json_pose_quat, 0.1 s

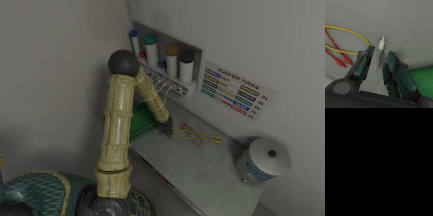R 557 -450 86, 18 -5 -98, 19 98 -1, 30. Base. Camera 18 -454 1174, 57 3 -82, -5 -100 -7
{"arm": {"position": [0.557, -0.450, 0.086], "rotation": [0.090, 0.094, 0.991, -0.016], "gripper": 0.030}, "base": [0.000, 0.000, 0.000]}

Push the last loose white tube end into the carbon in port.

{"arm": {"position": [0.560, -0.447, 0.077], "rotation": [0.090, 0.090, 0.992, -0.016]}}
